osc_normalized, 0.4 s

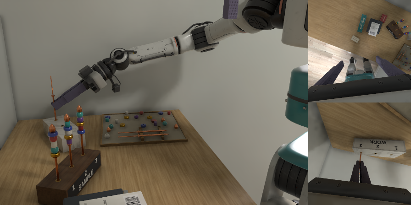R 400 -738 99, 84 -22 -50, 25 97 0, 4. L 369 -51 403, 0 0 -100, 0 -100 0, 128. Base. Camera 770 158 416, -63 -71 -32, -75 66 0

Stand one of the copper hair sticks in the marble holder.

[-0.001, -0.001, -0.060, 0.000, 0.000, 0.000, 1.00, 0.000, 0.000, 0.000, 0.000, 0.000, 0.000, -1.00, 0.000, 0.000, 0.000]
